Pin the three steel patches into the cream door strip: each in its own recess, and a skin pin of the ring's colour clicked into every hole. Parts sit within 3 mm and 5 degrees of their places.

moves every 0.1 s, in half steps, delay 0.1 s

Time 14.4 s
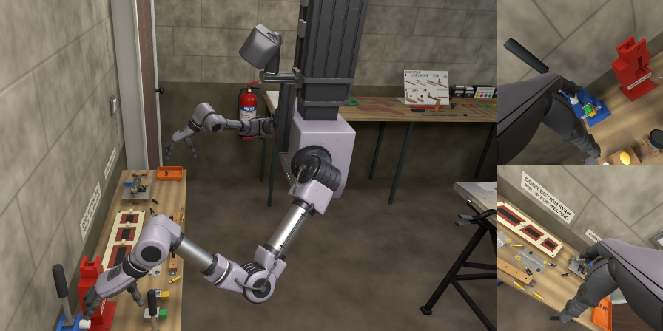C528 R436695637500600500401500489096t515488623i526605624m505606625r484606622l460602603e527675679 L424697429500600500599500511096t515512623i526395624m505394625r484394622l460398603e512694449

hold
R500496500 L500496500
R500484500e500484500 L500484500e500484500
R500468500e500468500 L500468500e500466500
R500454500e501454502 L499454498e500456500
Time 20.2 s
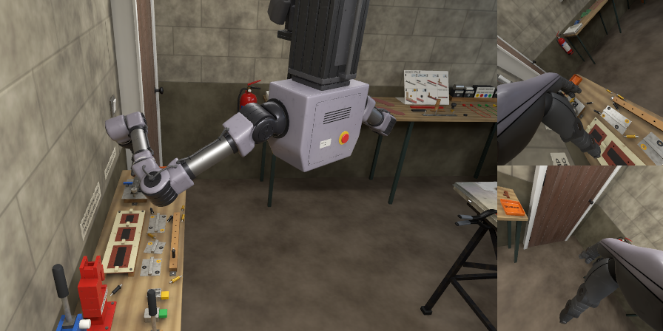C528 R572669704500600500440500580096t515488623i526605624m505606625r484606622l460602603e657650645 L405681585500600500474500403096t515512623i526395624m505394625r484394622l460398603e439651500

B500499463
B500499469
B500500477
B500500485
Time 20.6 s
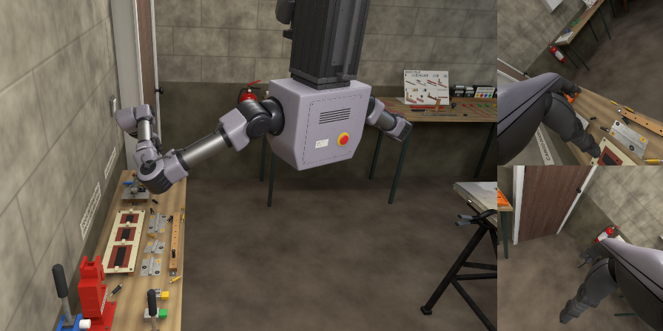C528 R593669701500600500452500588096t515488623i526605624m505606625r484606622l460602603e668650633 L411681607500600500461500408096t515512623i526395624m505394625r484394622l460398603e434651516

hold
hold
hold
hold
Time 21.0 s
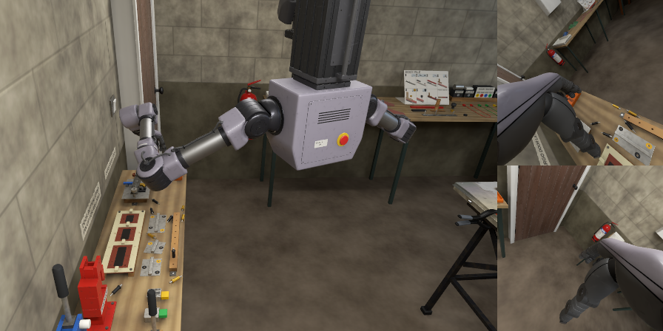C528 R597669700500600500455500589096t515488623i526605624m505606625r484606622l460602603e670650630 L413681611500600500458500409096t515512623i526395624m505394625r484394622l460398603e433651519

hold
E505500
E521500
E548500
E578500
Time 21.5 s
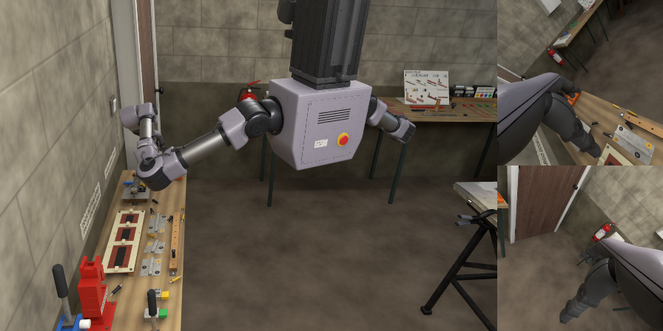C528 R597669700500600500455500589096t515488623i526605624m505606625r484606622l460602603e670650630 L412681611500600500458500409096t515512623i526395624m505394625r484394622l460398603e433651519

E607500
E631500
E649501
E659501
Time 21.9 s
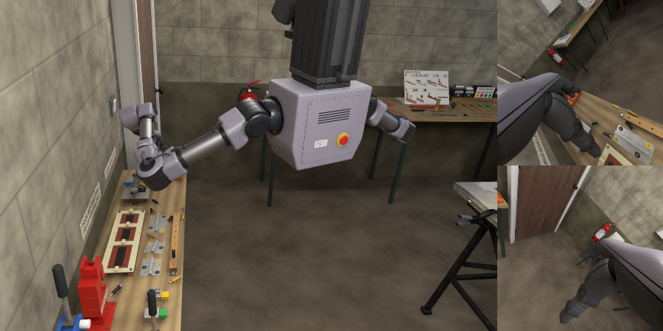C528 R597669700500600500455500589096t515488623i526605624m505606625r484606622l460602603e670650630 L412681611500600500458500409096t515512623i526395624m505394625r484394622l460398603e433651519

E662501
E655500
E641500
E618500
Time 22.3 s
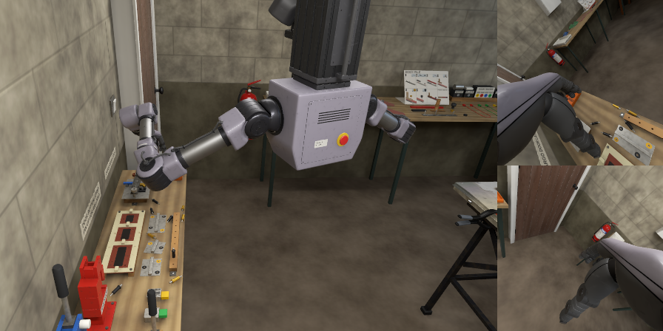C528 R597669700500600500455500589096t515488623i526605624m505606625r484606622l460602603e670650630 L412681611500600500458500409096t515512623i526395624m505394625r484394622l460398603e433651519

E590500
E558500
hold
hold
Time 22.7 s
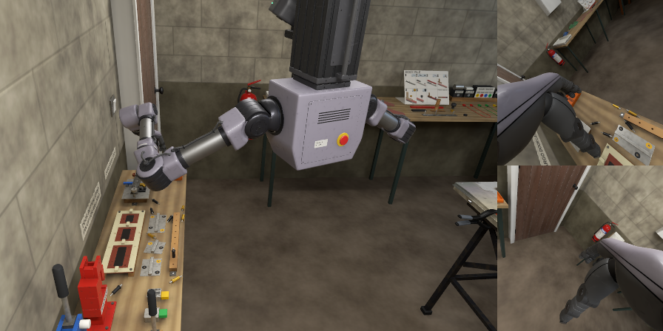C528 R597669700500600500455500589096t515488623i526605624m505606625r484606622l460602603e670650630 L412681611500600500458500409096t515512623i526395624m505394625r484394622l460398603e433651519

hold
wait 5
Lr501511501l501502501
Lr504542494l505524507
Lr505563467l511553495
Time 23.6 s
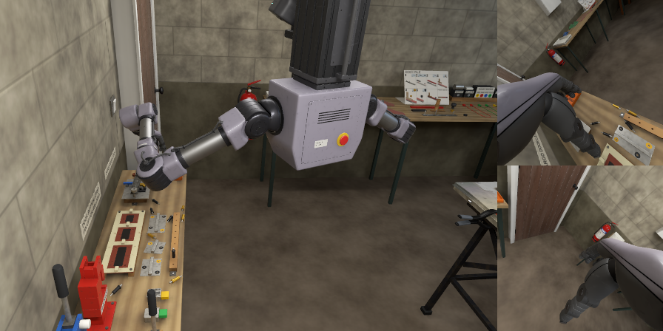C528 R597669700500600500455500589096t515488623i526605624m505606625r484606622l460602603e670650630 L412681611500600500458500409096t515512623i526395624m505394625r484396622l460399604e433651519

Lr503550448l512559467
Lr501521458l507537454
Lr500503480l501509467
Lr500501493l499499485
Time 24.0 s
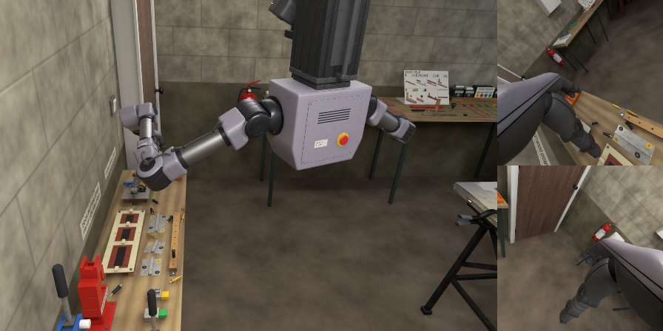C528 R597669700500600500455500589096t515488623i526605624m505606625r484606622l460602603e670650630 L412681611500600500458500409096t515512623i526395624m505394625r489461575l473463576e433651519

Lr500500495l500499494
L502516486500508500500t500496501i500503501m500504500l500500496
L503540466500522500500t500493501i499507501m500507500
L506564448500536500500t500491501i499510501m500510500
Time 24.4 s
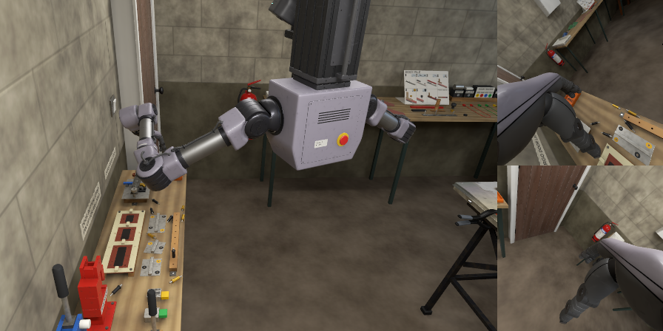C528 R597669700500600500455500589096t515488623i526605624m505606625r484606622l460602603e670650630 L413682610500600500456500410096t515511623i526395625m505395625r489460567l473462560e433651518

L508578438500544500500t500490500i499510500m500510500
L509584433500546500500t500490500i499509500m500511500
L507584430500548500500t500489500i499510500m500511500
L507580432498546500500t500489500i499510500m500511500
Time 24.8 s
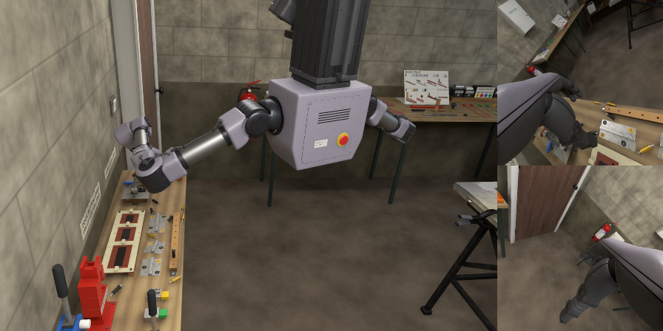C528 R597669700500600500455500589096t515488623i526605624m505606625r484606622l460602603e670650630 L414698597500600501431500427076t515499624i525408626m505408625r489460566l473462559e434649511

L508576438498542500500t500489500i499510500m500511500
L508576438500542500500t500489500i499510500m500511500
L508578437500544500500t500490500i499510500m500511500
L508580437498544502500t500490500i499505500m500505500
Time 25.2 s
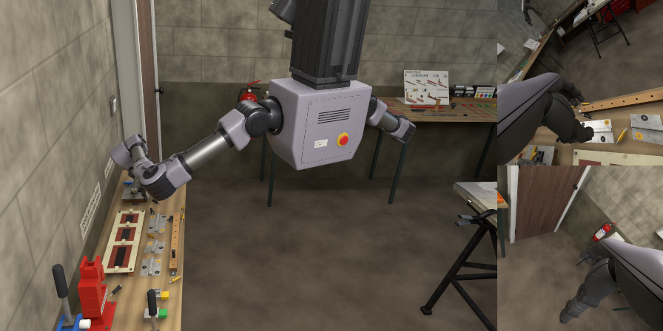C528 R597669700500600500455500589096t515488623i526605624m505606625r484606622l460602603e670650630 L416714585500600500413500450052t515487624i523420626m505420625r489460566l473462559e438655510

L509584435500546502500t500498500i499506500m500505500
L509582433500548500500t500497500
L507582432498548500500t500495499i500505499m500504499r500500499
L506574448498538502500t502478495i499511497m500510497r500500497l500500498
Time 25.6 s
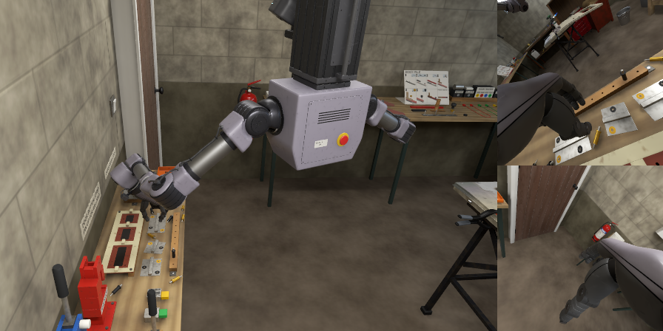C528 R597669700500600500455500589096t515488623i526605624m505606625r484606622l460602603e670650630 L418734568500600501401501487034t515478624i523430626m505430625r489460566l473462559e445665512

L505564468500524502500t500499500i500499500m500500501r500499500l500501500
L500542486500510502500i500497501m500497501r500500501l500500501
Ll500500501
hold
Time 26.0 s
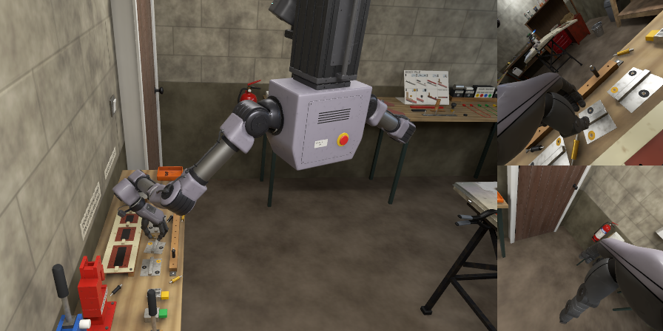C528 R597669700500600500455500589096t515488623i526605624m505606625r484606622l460602603e670650630 L419748560501600501400501507024t516471624i522432625m505432625r489460566l473463559e451673517

Li500499500
L500500500
hold
hold
L500512500500502500500
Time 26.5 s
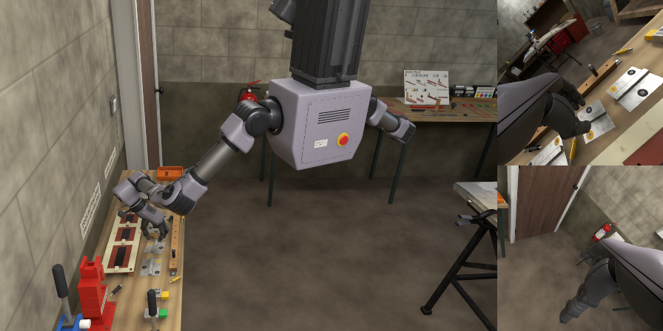C528 R597669700500600500455500589096t515488623i526605624m505606625r484606622l460602603e670650630 L419748560500600500400500507030t515475624i522430626m505431625r489460566l473462559e451673517

L500522500
L500524500
L498522500
hold
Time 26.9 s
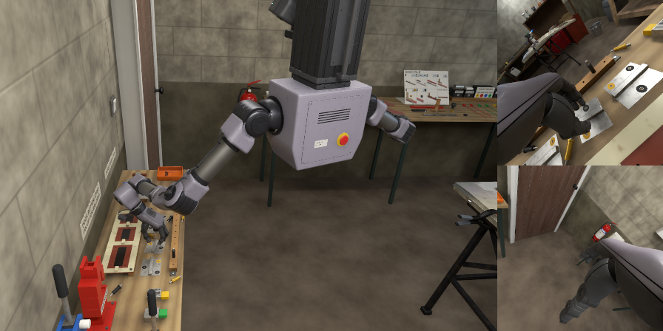C528 R597669700500600500455500589096t515488623i526605624m505606625r484606622l460602603e670650630 L419752560500600500400500508030t515475624i522430626m505431625r489460566l473462559e453675520

L500504500
hold
hold
hold
L500502500
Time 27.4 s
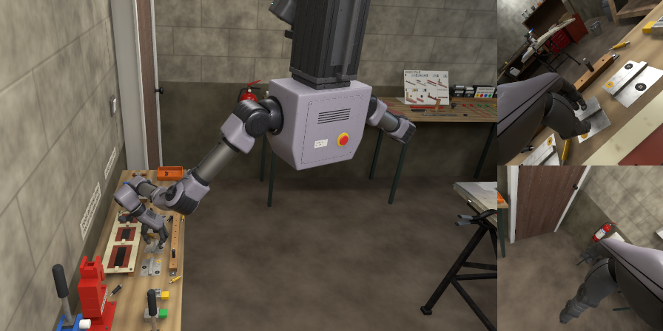C528 R597669700500600500455500589096t515488623i526605624m505606625r484606622l460602603e670650630 L419753560500600500400500508030t515475624i522430626m505431625r489460566l473462559e453676521

L502506500
L502510500
L500510500
L500508500
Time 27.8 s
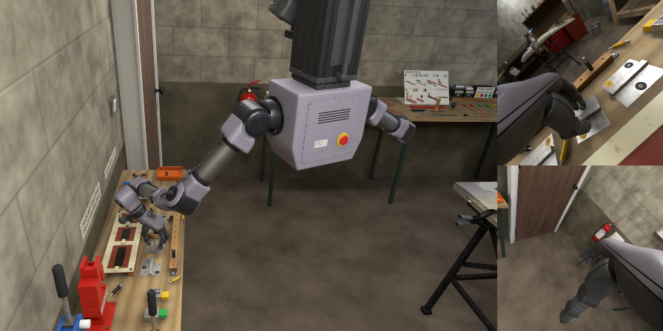C528 R597669700500600500455500589096t515488623i526605624m505606625r484606622l460602603e670650630 L419755560500600500400500508030t515475624i522430626m505431625r489460566l473462559e454676522

L500510500
L500512500
L500510502
L500500500
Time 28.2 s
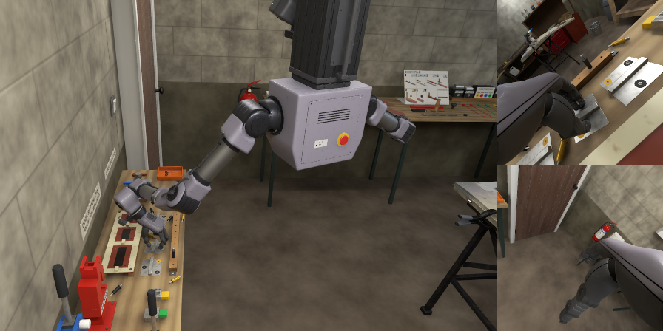C528 R597669700500600500455500589096t515488623i526605624m505606625r484606622l460602603e670650630 L419757560500600500400500508030t515475624i523430625m505431625r489460566l473462559e454677523

Li500501500
hold
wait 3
Lt500499500i500503500m500502500
Lt500496500i499505500m500505500
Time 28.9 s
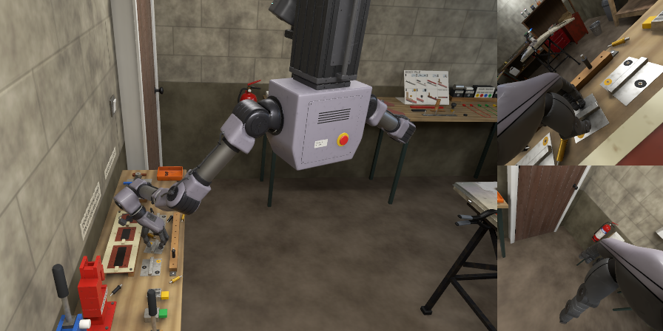C528 R597669700500600500455500589096t515488623i526605624m505606625r484606622l460602603e670650630 L419757560500600500400500508030t515475624i522430625m505431625r489460566l473462559e454677523

Li499505500
Lt500496500i499506500m500505500
Lt500496500i499506500m500505500
Li499506500m500505500
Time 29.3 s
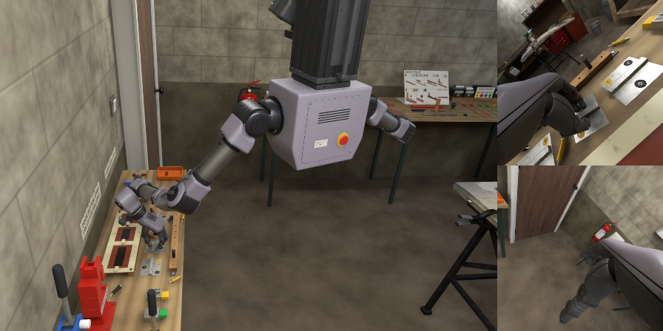C528 R597669700500600500455500589096t515488623i526605624m505606625r484606622l460602603e670650630 L419757560500600500400500508021t515471624i522436626m505436625r489460566l473462559e454677523

Lt500497500i499506500m500505500
Lt500496500i499507499m500505500
Li499507499m500505500
Lt500501500i500502499m500503500
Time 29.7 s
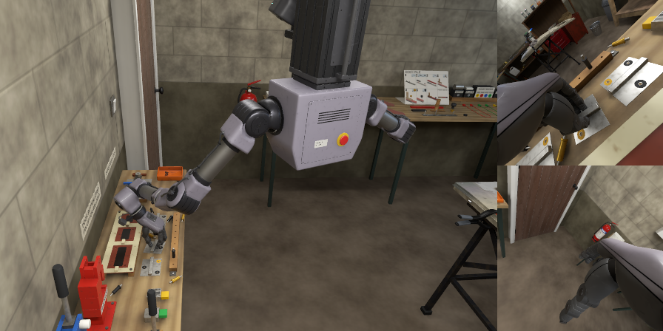C528 R597669700500600500455500589096t515488623i526605624m505606625r484606622l460602603e670650630 L419756560500600500400500508010t515468625i521443626m505442626r489460566l473462559e454677523

Lt501492497i500505498m500503498r500500499l500500499
Lt502482494i499508497m500506496r500500497l500500497
Lt502477492i499511496m500508495
Lr500500497l500500497
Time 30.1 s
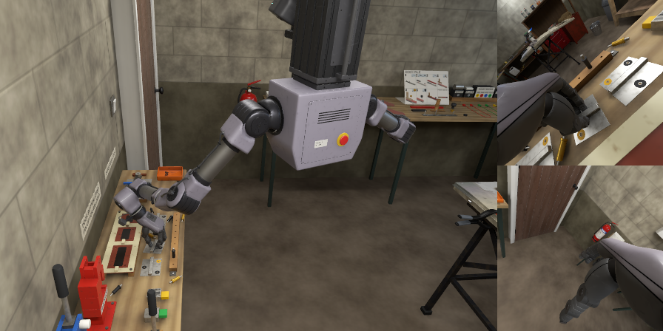C528 R597669700500600500455500589096t515488623i526605624m505606625r484606622l460602603e670650630 L419757560500600500400500508008t515467624i521444625m505444625r489460564l473462557e454677523

Lm500509496r500500497l500500498
Lr500500497l500500498
Lr500500497l500500498
L500494500
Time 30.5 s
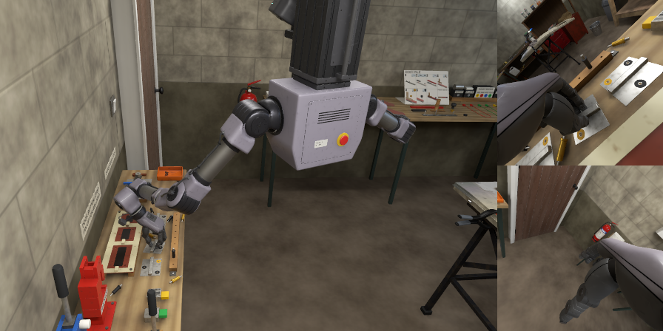C528 R597669700500600500455500589096t515488623i526605624m505606625r484606622l460602603e670650630 L419757560500600500400500508008t515467624i521444625m505444625r489460561l473462555e454677523

L500470502500496502500r500499497l500499498
L498452502500488502500
L493460505499468504500
L490476511501450506500r500499499l500499499
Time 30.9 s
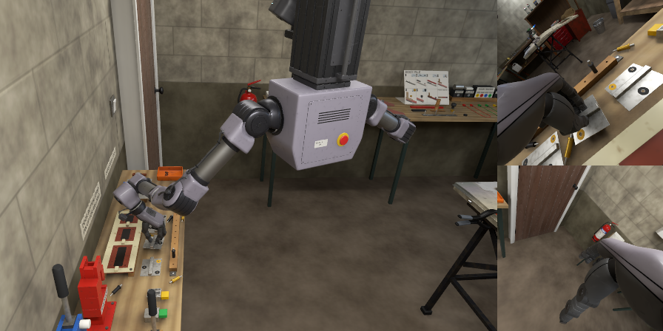C528 R597669700500600500455500589096t515488623i526605624m505606625r484606622l460602603e670650630 L418750560498600500400498501008t515467624i521444626m505444625r488459557l473462553e452674518

L490484515503440507500
L488490514503438507500
L487492516503436507500t503479492r500499499l500499499
L485490518505436509500
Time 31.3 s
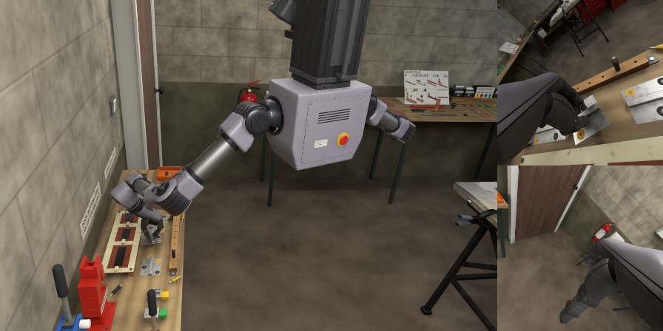C528 R597669700500600500455500589096t515488623i526605624m505606625r484606622l460602603e670650630 L416747564493600499410493457008t515466624i521444626m505444625r488458557l472461552e449666507

L483490517505438509500
L483492519505440507500
L482494521503442507500
L482494521503444509500
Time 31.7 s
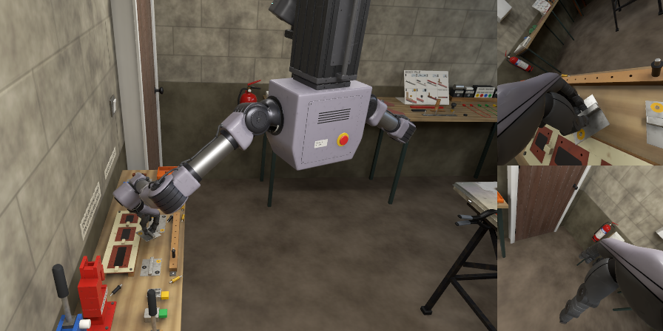C528 R597669700500600500455500589096t515488623i526605624m505606625r484606622l460602603e670650630 L412745568489599497438490422008t515466624i521444626m505444625r488457556l472460551e447658498

L480492523503442509500
L478492523503440509500
L478494525503438509500
L477496527503440509500
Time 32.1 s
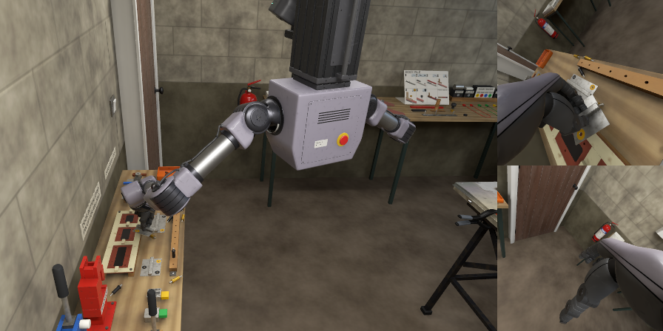C528 R597669700500600500455500589096t515488623i526605624m505606625r484606622l460602603e670650630 L408743572486599492479489403008t515466624i521444626m505444625r488457556l472460551e449657494

L477496529502444511500
L477496527502444511500
L475498526503440509500
L473498530502440511500
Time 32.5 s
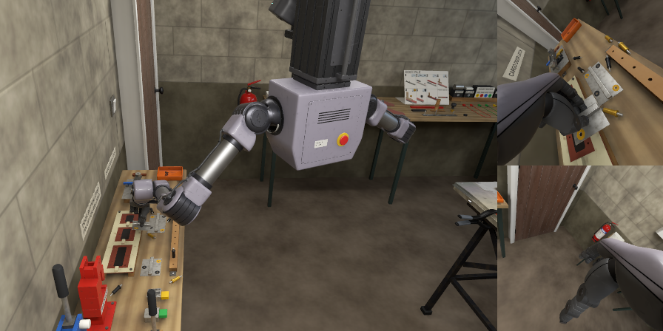C528 R597669700500600500455500589096t515488623i526605624m505606625r484606622l460602603e670650630 L403742578485598487522491403008t515466624i521444626m505444625r488457556l472460551e457667496

L471498532500440510500
L473498530501440508500
L473498530501442508500
L473500530500444510500
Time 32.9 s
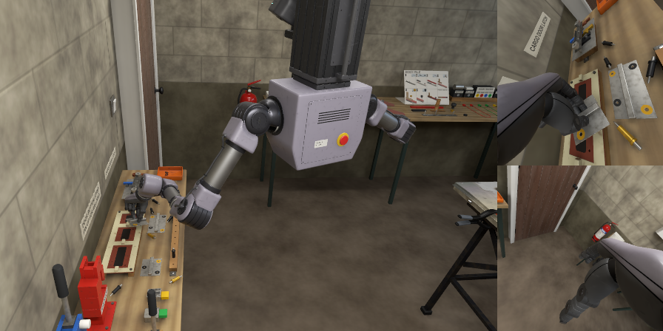C528 R597669700500600500455500589096t515488623i526605624m505606625r484606622l460602603e670650630 L397742584487597482563494422008t515466624i521444626m505444625r488457556l472460551e465679507

L471500532500440510500
L468500533500438510500
L468500535501436508500
L468500535501438508500
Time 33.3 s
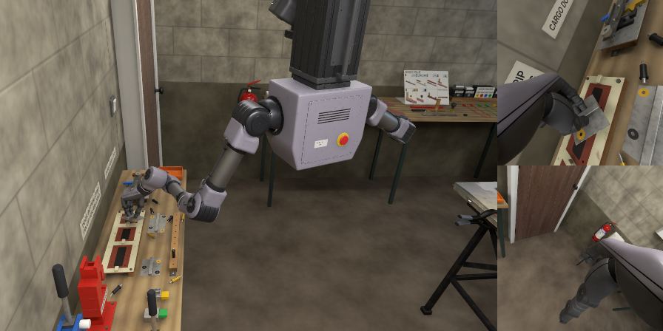C528 R597669700500600500455500589096t515488623i526605624m505606625r484606622l460602603e669650630 L390742591490597478591500458008t515466624i521444626m505444625r488457556l472460551e470687526

L468500535498438510500
L470502534499440508500
L477508527501454506500
L485514518499470504500
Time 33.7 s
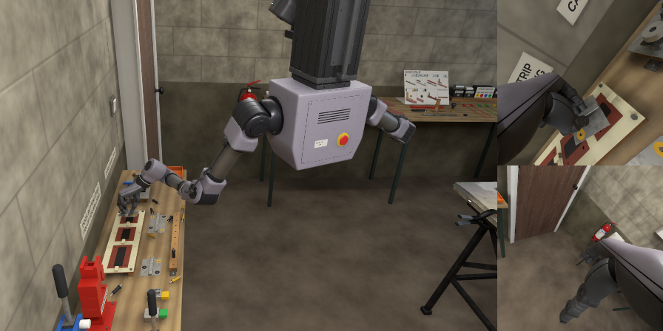C528 R597669700500600500455500589096t515488623i526605624m505606625r484606622l460602603e669650630 L385742597495597476600505497008t515466624i521444626m505444625r488457556l472460551e469686550

L495512507498486502500
hold
hold
hold
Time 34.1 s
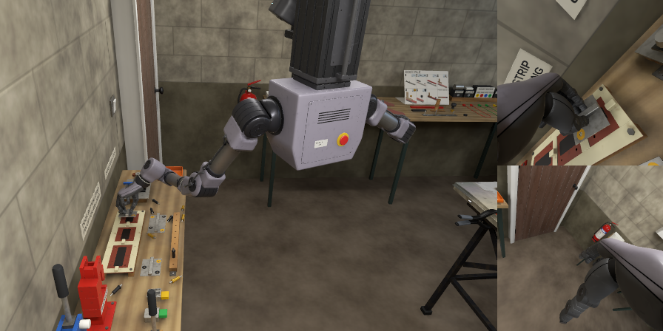C528 R597669700500600500455500589096t515488623i526605624m505606625r484606622l460602603e670650630 L383744599497597475599506511008t515466624i521444626m505444625r488457556l472460551e467684559

hold
L500500500
L502508500502502502500t503480493i499512495
L502516500501504504500
L502520500
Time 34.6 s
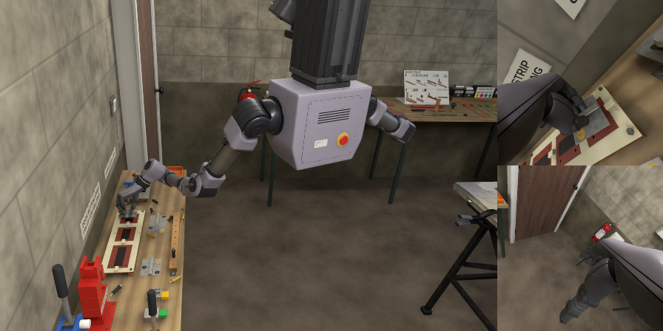C528 R597669700500600500455500589096t515488623i526605624m505606625r484606622l460602603e670650630 L383745600495597475599508510008t515466624i521444626m505444625r488457556l472460551e468684558

L502516502
L503508505
L505504507
L505502509502500498500
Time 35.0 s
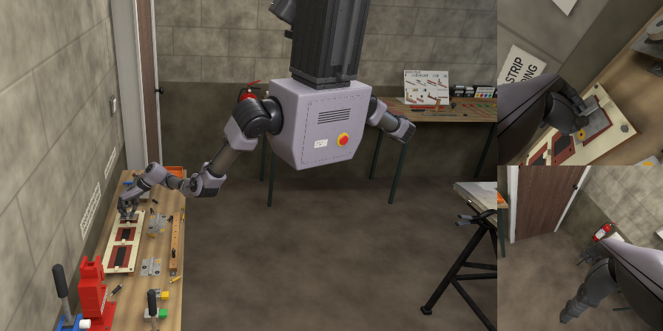C528 R597669700500600500455500589096t515488623i526605624m505606625r484606622l460602603e670650630 L383748600494597475599508509008t515466624i521444625m505444625r488457556l472460551e468684559

L505502507506500499500
L502506500518500499500
L500510498527500496500
L501510496529500495500
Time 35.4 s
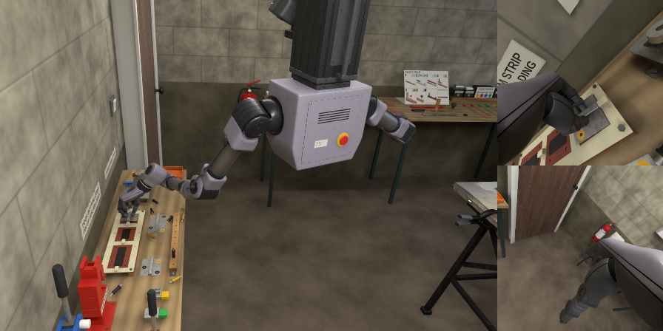C528 R597669700500600500455500589096t515488623i526605624m505606625r484606622l460602603e669650630 L384749600495599484599506510008t515466624i521444625m505444625r488457556l472460551e469685557

L499508496527500496500
L499506496518502499500
L497500495
hold
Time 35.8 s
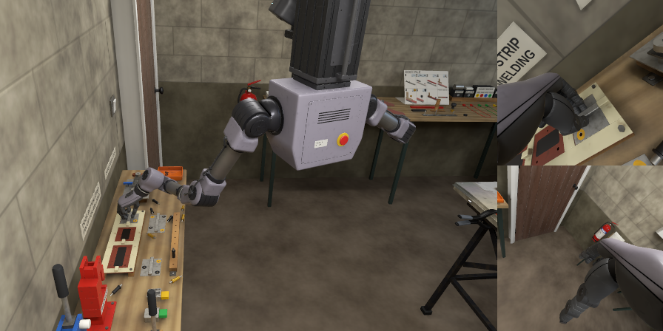C528 R597669700500600500455500589096t515488623i526605624m505606625r484606622l460602603e670650630 L384751600497600500600503510008t515466624i521444625m505444625r488457556l472460551e469687548

hold
hold
Lt502484495i499509497m500507497
L500500500t501495499i500503499m500502499
Lt500501500i500499500m500499500
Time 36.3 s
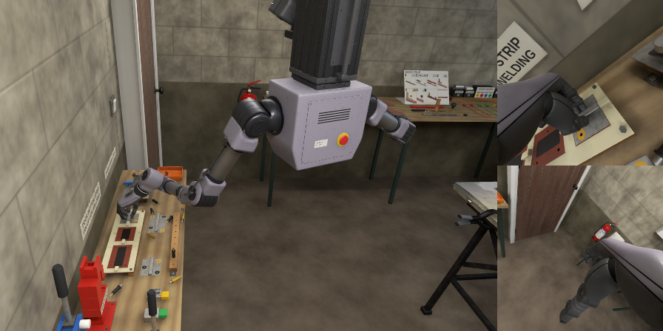C528 R597669700500600500455500589096t515488623i526605624m505606625r484606622l460602603e670650630 L383751600497600500600503510008t515467624i521444626m505444625r488457556l472460551e468687547

hold
Li500499500m500499500
Lt500501500m500499500
Lt500502500i500498500m500498500
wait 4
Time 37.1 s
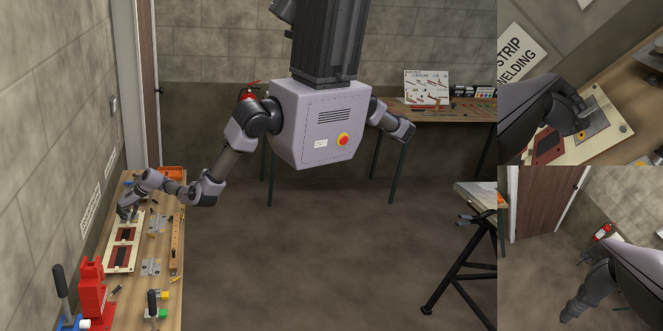C528 R597669700500600500455500589096t515488623i526605624m505606625r484606622l460602603e670650630 L383751600497600499599503510015t515470624i522440626m505440626r488457556l472460551e468687547

hold
L506482499t500503500i500496500m500496500r500500501l500500501
L518466501500500498500t500506500i501492500m500492500r500501505l500501504
L544472501t500506500i501491500m500491500r500503506l500501504
L569488501500498498500t500503500r500502507l500501505
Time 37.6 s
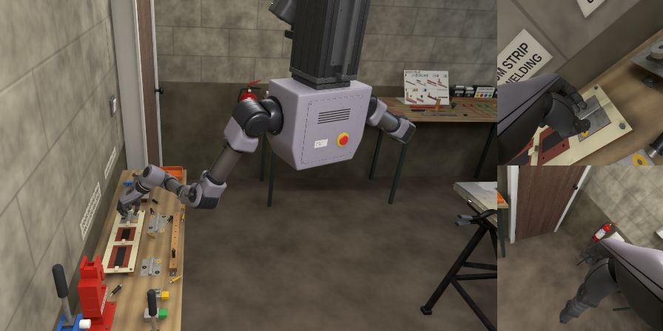C528 R597669700500600500455500589096t515488623i526605624m505606625r484606622l460602603e670650630 L386746600498600500600502510025t515474624i522435626m505435626r488458559l472461553e469687545

L577498500r500501505l500501504
L567498501l500501504
L571498501500500498500r500500502l500501502
L577502502l500501501
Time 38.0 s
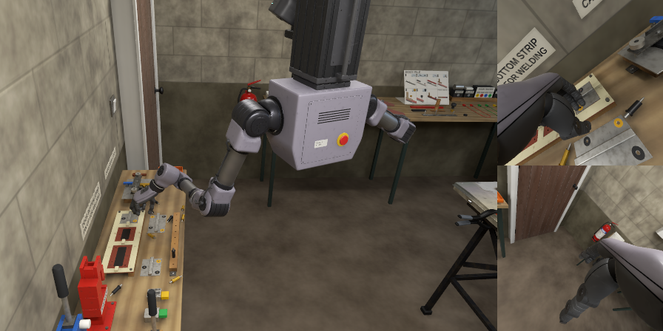C528 R597669700500600500455500589096t515488623i526605624m505606625r484606622l460602603e670650630 L402745600498600500599502511031t515476624i522430626m505430626r489460565l473462559e479691540

L556514503
L530524501
L512518500
hold
